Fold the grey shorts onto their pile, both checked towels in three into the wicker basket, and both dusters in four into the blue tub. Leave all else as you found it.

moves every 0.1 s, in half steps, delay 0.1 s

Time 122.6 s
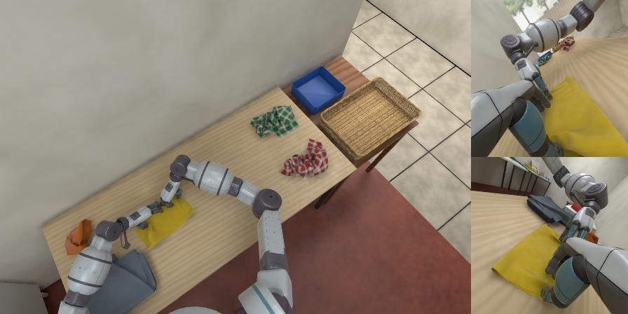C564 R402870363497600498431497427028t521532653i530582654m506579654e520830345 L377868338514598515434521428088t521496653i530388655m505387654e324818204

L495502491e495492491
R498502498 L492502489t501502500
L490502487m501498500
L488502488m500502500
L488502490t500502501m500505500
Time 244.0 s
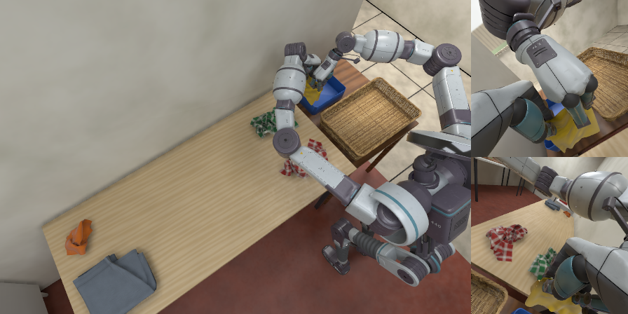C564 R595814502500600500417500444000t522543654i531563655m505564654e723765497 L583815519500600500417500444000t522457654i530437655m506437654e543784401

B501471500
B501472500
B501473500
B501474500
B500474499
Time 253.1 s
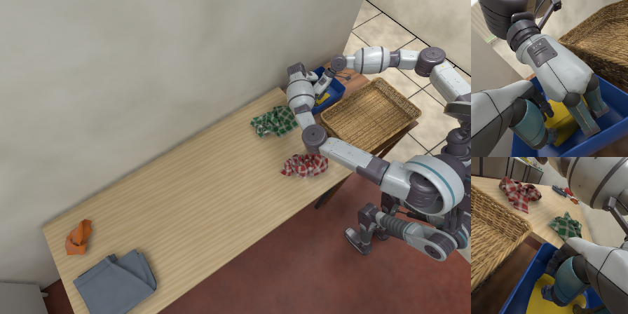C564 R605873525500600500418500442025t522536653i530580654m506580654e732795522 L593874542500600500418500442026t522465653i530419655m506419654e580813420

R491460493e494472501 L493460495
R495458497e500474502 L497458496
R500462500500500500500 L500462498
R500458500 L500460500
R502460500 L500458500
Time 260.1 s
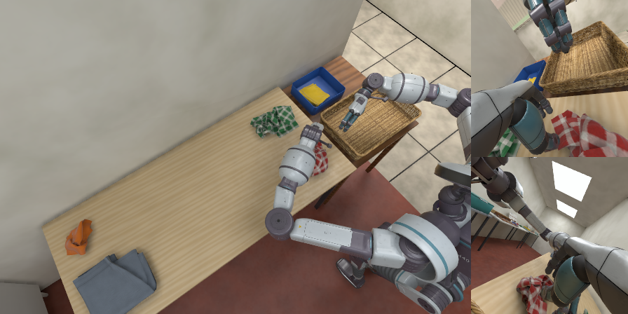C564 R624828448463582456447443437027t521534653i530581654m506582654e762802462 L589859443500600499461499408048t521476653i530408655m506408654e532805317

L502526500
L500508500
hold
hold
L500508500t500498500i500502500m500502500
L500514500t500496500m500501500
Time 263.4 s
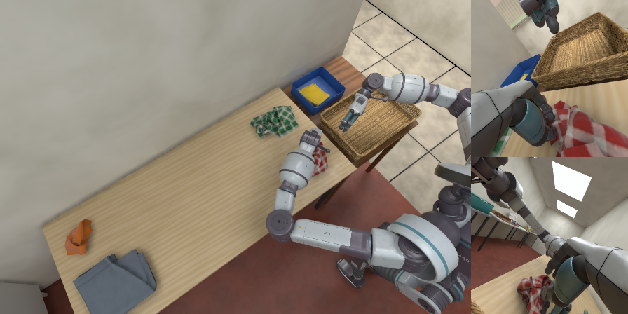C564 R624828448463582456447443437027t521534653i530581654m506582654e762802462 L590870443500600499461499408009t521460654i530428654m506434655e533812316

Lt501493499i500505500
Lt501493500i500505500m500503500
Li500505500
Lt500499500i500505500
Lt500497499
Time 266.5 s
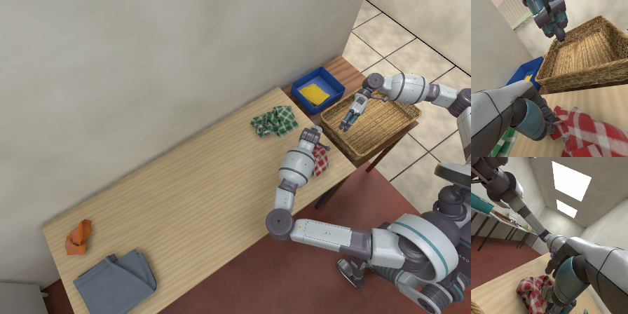C564 R624828448463582456447443437027t521534653i530581654m506582654e762802462 L588865444500600499461499408000t521452654i529433656m508441654e533809317

L480486513
L485492508
L494496503
hold
hold
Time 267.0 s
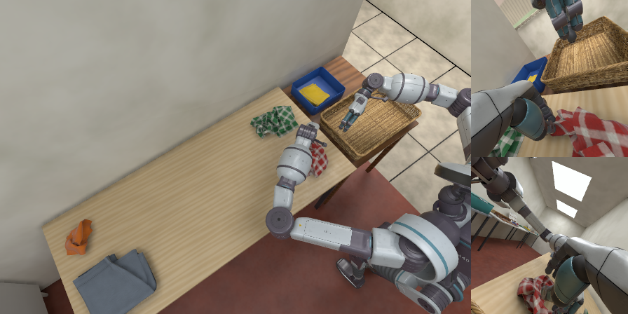C564 R624828448463582456447443437027t521534653i530581654m506582654e762802462 L584861447500600499461499408000t521452654i529433656m508441654e533807318

R505496503500502498500 L500488498
R509490507498504498500e512508496 L497474496500498500500
R515484508498506498500e515512494 L497460494502494500500
R517484507497506496500e519508493 L499452492500494500500
R516480510495510495500 L496438488500494500500
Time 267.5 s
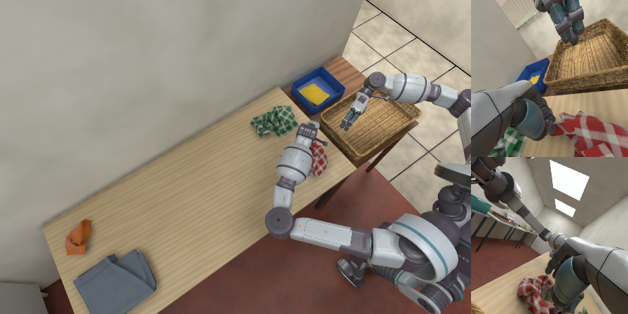C564 R626826449463582456445443439027t521534653i530581654m506582654e764803461 L584857446500600500463500407000t521452654i529433656m508441654e532805317

R516484510495512495500 L494432487500492500500
R514484510497512494500 L494424485500490500500e490462487
R513484508497512494500 L495422483502490500500e489456483
R511486508495512495500 L495422481504490499500
R511488508495512495500 L493422479506488499500
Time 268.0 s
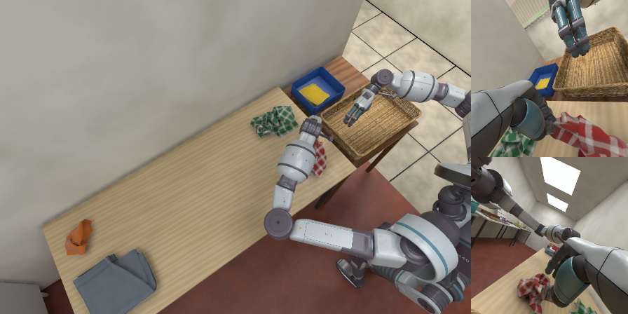C564 R630821451463582457437444447027t521534653i530581654m506582654e770801460 L582838443500600501470500405000t521452654i529433656m508441654e529796314

R509490507497512494500 L492424477508488499500
R509490507497512494500 L492422475510488498500
R507488507497514494500 L494426473508486497500
R507488507495512495500 L496424472508486497500e493468469
R507488507495512495500 L494424473508488499500e493466467
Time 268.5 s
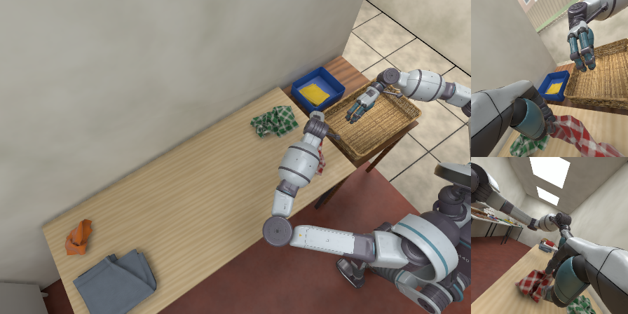C564 R632819453462583458428446457027t521534653i530581654m506582654e776798458 L580818437501600508482508402000t521452654i529433655m508441654e527790306

R509490507497512494500 L492422475510488498500e495470470
R507488507497514496500 L493424479510488498500e496474474
R507486507495512497500 L493422481508488499500e497472480
R507488507493512497500 L493422483508488499500e498474484
R505488509493512497500 L494422487510488500500e500470490
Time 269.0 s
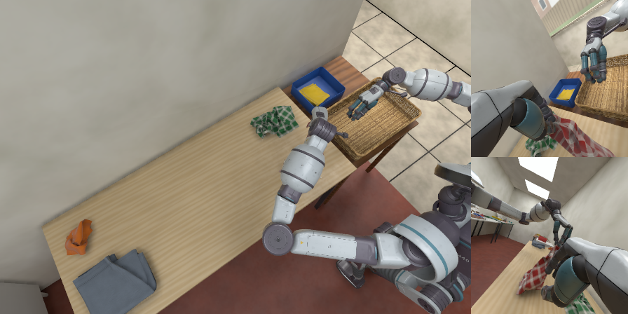C564 R634815455461583459421447468027t521534653i530581654m506582654e781795456 L578797431501599516493517402000t521452654i529434655m508441654e526782299

R503490508493512497500 L494422489510488500500e501470492
R503488510493512497500 L492420489512488500500e500470488
R505490509493512497500 L492422487512488500500
R505488507493512497500 L494422489510488502500
R503486508493512497500 L495420491510488502500
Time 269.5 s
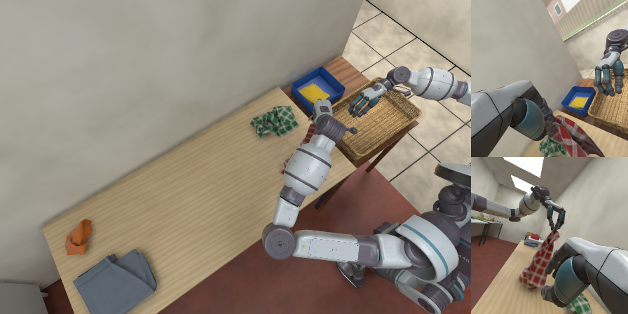C564 R636812458459581459417448480027t521534653i530581654m506582654e785793455 L576776428499596526504527404000t521452654i529434655m508441654e526774296

R503488508493514497500 L497420492510488500500
R505488507493514497500e511492494 L497422492512488500500e504466501
R505488507493512497500e515486494 L499420494512486502500e505464503
R505490505494512499500e515486494 L499420496510486502500e504462512
R503490506492512501500 L500420500510488502500e507464517
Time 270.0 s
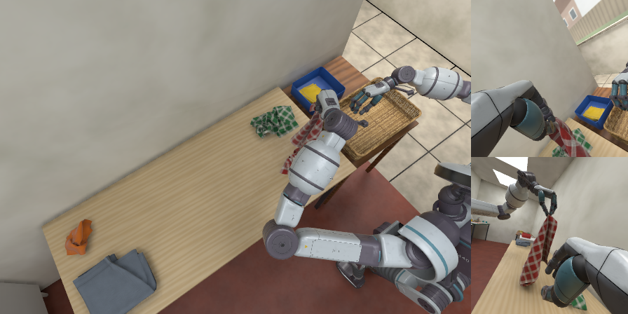C564 R637809460457580458414450493027t521534653i530581654m506582654e788790453 L575755426494593536515536408000t521452654i528434655m508441654e527766296

R505490507492512501500 L498420502510488502500e507466519
R505490507492512499500 L499422504509488503500e510460523
R503488506494512499500 L497422507509488503500
R503492504494512501500 L495426507509488503500
R503492504494510501500 L497436507509490503500
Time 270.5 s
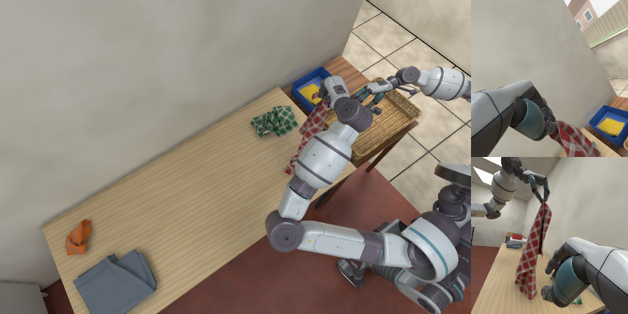C564 R637806461452577458414450506027t521534653i530581654m506582654e792788451 L574733427488590543524544414000t521452654i528434655m508441654e529756302

R503494504494508501500 L497444507509490503500
R502494502496506501500 L497458505507492503500
R502496502498506500500 L497468505
L498484502502498502500
hold
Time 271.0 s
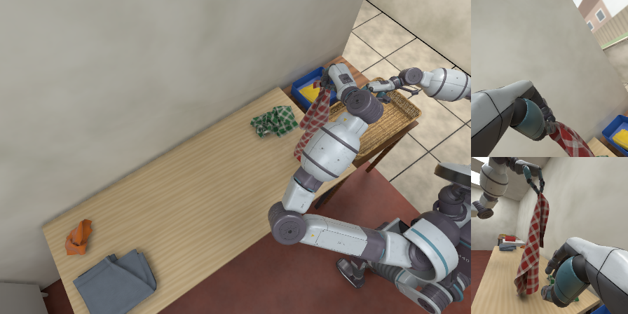C564 R638804462449575458415450514027t521534653i530581654m506582654e795787449 L573720429483587547529549418000t521452654i528434655m508441654e531750306

hold
hold
L500500500
hold
hold
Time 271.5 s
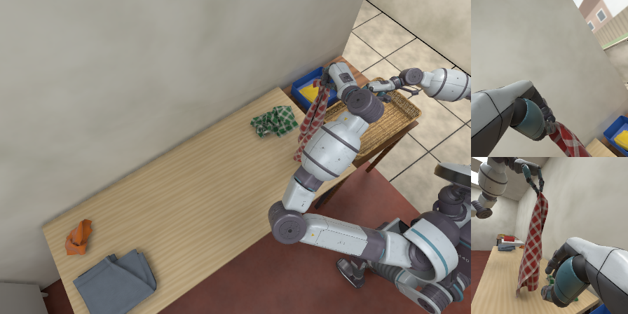C564 R638804462449575459415450515027t521534653i530581654m506582654e795787449 L573719429483587547529550419000t521452654i528434655m508441654e531750307

hold
hold
hold
hold
hold
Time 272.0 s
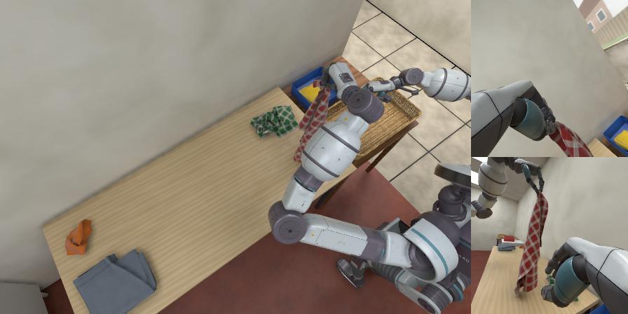C564 R638804462449575459415450515027t521534653i530581654m506582654e795787449 L573719429483587547529550419000t521452654i528434655m508441654e531750307

hold
hold
hold
hold
hold
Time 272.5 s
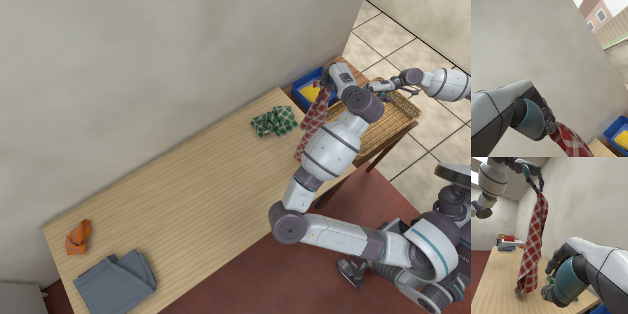C564 R638804462449575459415450515027t521534653i530581654m506582654e795787449 L573719429483587547529550419000t521452654i528434655m508441654e531750307

hold
hold
hold
hold
hold
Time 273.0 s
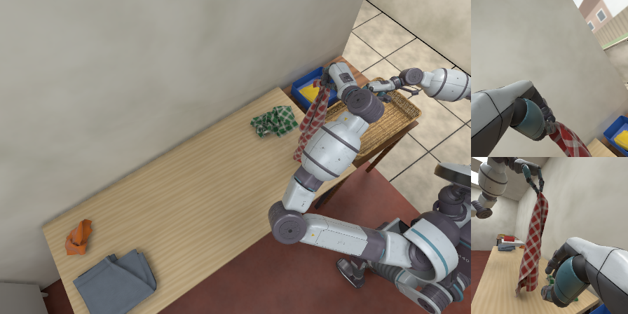C564 R638804462449575459415450515027t521534653i530581654m506582654e795787449 L573719429483587547529550419000t521452654i528434655m508441654e531750307

hold
hold
hold
hold
hold
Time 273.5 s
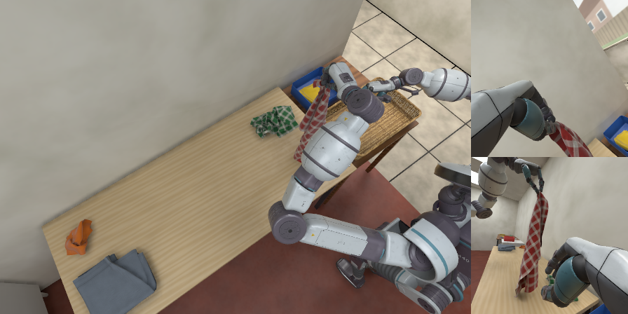C564 R638804462449575459415450515027t521534653i530581654m506582654e795787449 L573719429483587547529550419000t521452654i528434655m508441654e531750307

hold
hold
hold
hold
hold
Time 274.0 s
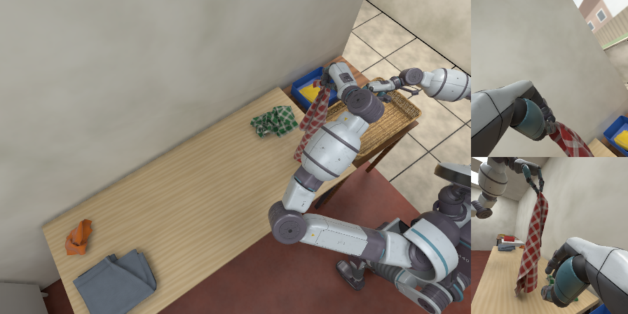C564 R638804462449575459415450515027t521534653i530581654m506582654e795787449 L573719429483587547529550419000t521452654i528434655m508441654e531750307

B500502500
B500504500
B500506500
B500508500
B500510500
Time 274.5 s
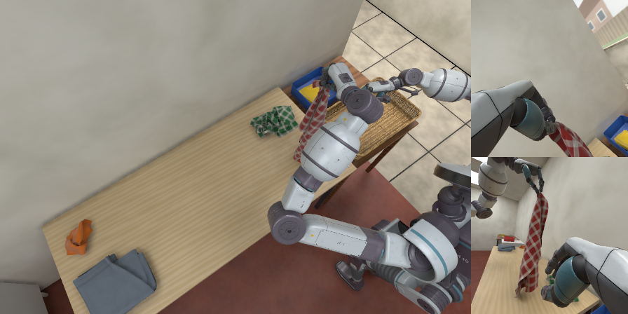C564 R637804461449575459415450515027t521534653i530581654m506582654e794787449 L572719429483587547529550419000t521452654i528434655m508441654e530750306

B500512500
B500514500
B500515500
B500517500
B500519500
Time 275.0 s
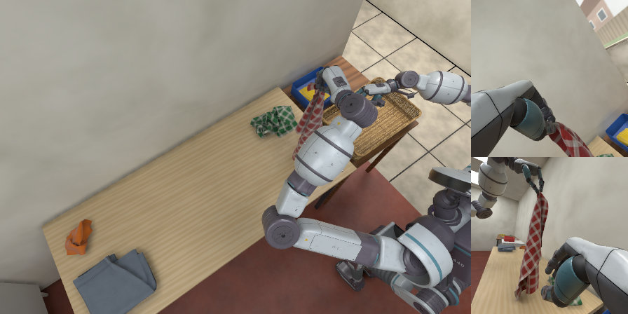C564 R632804458449575459415450515027t521534653i530581654m506582654e789787445 L566719425483587547529550419000t521452654i528434655m508441654e525750302

B500521500
B500522500
B500524500
B500525500
B500527500
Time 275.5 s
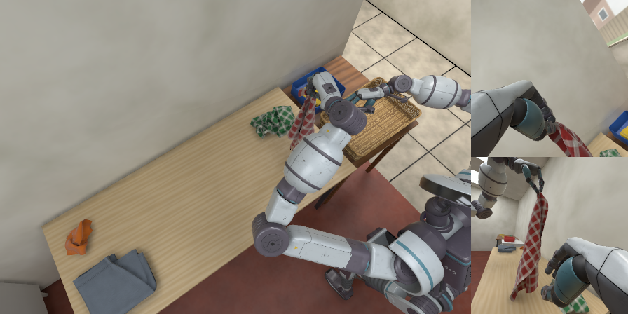C564 R622804451449575459415450515027t521534653i530581654m506582654e780787438 L557719418483587547529550419000t521452654i528434655m508441654e515750296

B500528500
B500530500
B500531500
B500532500
B500533500
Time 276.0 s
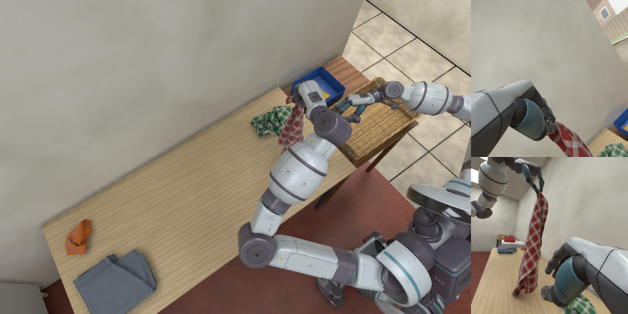C564 R610804442449575459415450515027t521534653i530581654m506582654e767787430 L545719410483587547529550419000t521452654i528434655m508441654e503749287

B500535500
B500536500
B500537500
B500538500
B500538500
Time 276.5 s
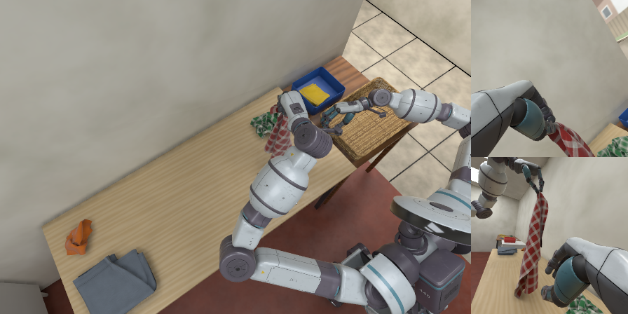C564 R595804432449575459415450515027t521534653i530581654m506582654e752787419 L529719399483587547529550419000t521452654i528434655m508441654e488749276

B500539500
B500540500
B500540500
B500541500
B500541500
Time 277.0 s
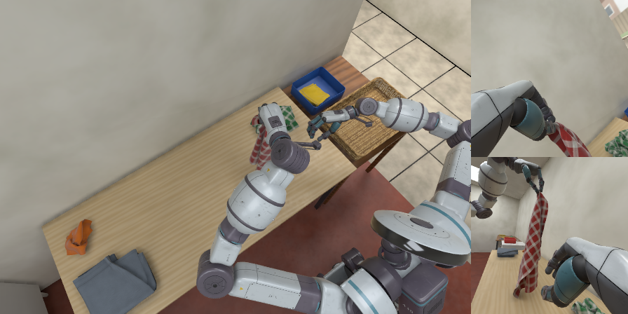C564 R577804420449575459415450515027t521534653i530581654m506582654e735787407 L512719387483587547529550419000t521452654i528434655m508441654e471750264

B499542500
B499542500
B500542500
B500542500
B500542500
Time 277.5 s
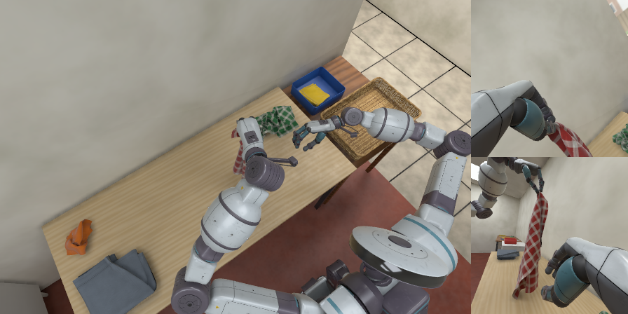C564 R559804407449575459415450515027t521534653i530581654m506582654e717787394 L494719374483587547529550419000t521452654i528434655m508441654e452750252

B500542499
B500541500
B500541500
B500541500
B500541500
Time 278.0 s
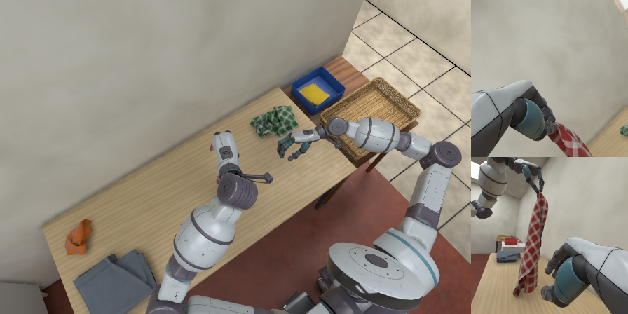C564 R541804394449575459415450515027t521534653i530581654m506582654e698787382 L476719361483587547529550419000t521452654i528434655m508441654e434750239

B500540500
B500539500
B500538500
B500538500
B500537500
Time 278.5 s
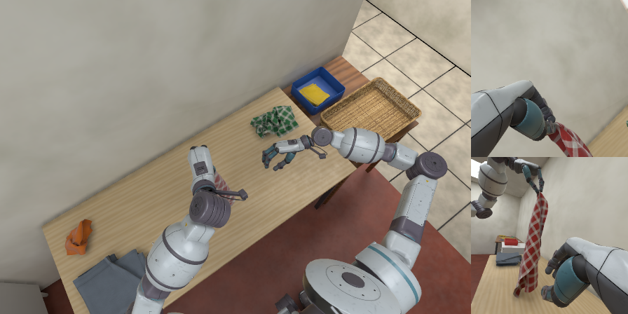C564 R524804382449575459415450515027t521534653i530581654m506582654e681787369 L459719349483587547529550419000t521452654i528434655m508441654e417750227

B500536500
B500535500
B500534500
B500533500
B500531500
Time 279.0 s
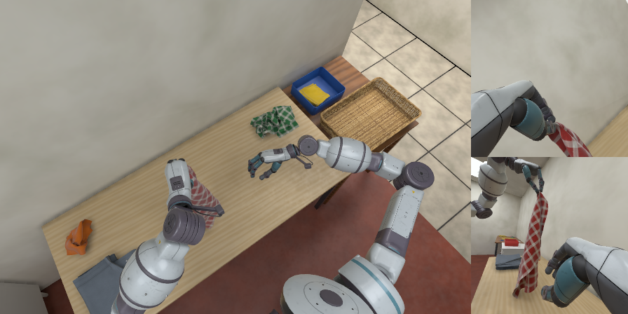C564 R508804371449575459415450515027t521534653i530581654m506582654e666787358 L443719338483587547529550419000t521452654i528434655m508441654e401750216

R500500500 B500530500
B499529500
B499527500
B500525500
B500524500
